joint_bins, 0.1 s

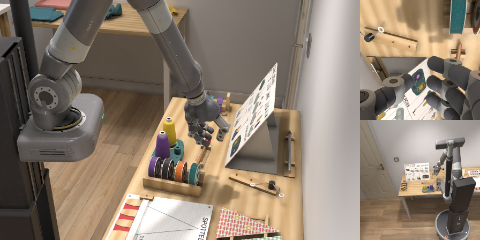R joints 10 23 24 134 13 4 -161, 524 143 194, 34 23 -91, -88 42 -22, 19, tips 0 -22 176, 30 19 178, 0 20 178, -30 22 178. Torso joints 901. Base. Camera 416 -1146 1010, 0 86 -51, 100 1 1

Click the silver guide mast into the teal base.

147 139 141 125 120 115 130 17 128 129 128 128 127 128 128 127 128 128 127 128 128 128 128 128
